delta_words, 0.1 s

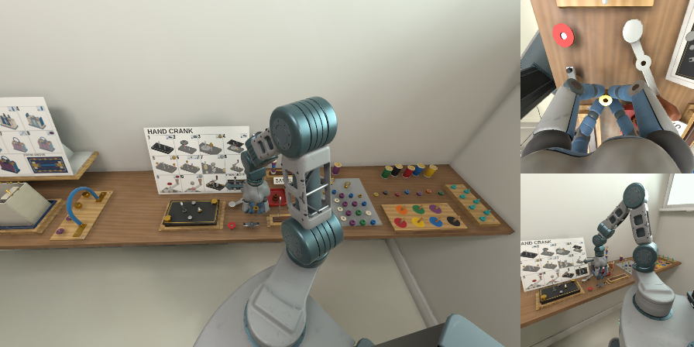R -18 695 500, 0 100 0, 69 0 72, 15, tips 0 -19 156, 15 0 156, 0 16 157, -20 0 157. Base. Head -43 45. Camera 742, 0 71 71, 100 0 0

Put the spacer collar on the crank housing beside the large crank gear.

R left 26 up 38 tipaway 0 close 15t500513493i481500489m500480488r522500488 B500500500
